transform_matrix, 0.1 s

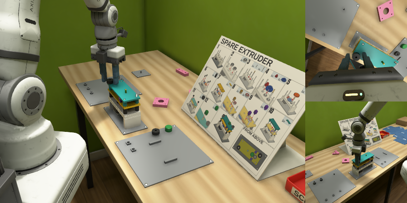R 454 -102 124, 1 -1 -100, -34 -94 0, 39. Base. Camera -485 -404 568, 87 14 -48, 16 -99 0
matrix: 0.942 -0.336 0.008 0.454 -0.336 -0.942 -0.007 -0.102 0.010 0.004 -1.000 0.124; gripper: 0.039
base: 0.000 0.000 0.000

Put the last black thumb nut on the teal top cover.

matrix: 0.942 -0.336 0.006 0.453 -0.336 -0.942 0.001 -0.101 0.006 -0.003 -1.000 0.139
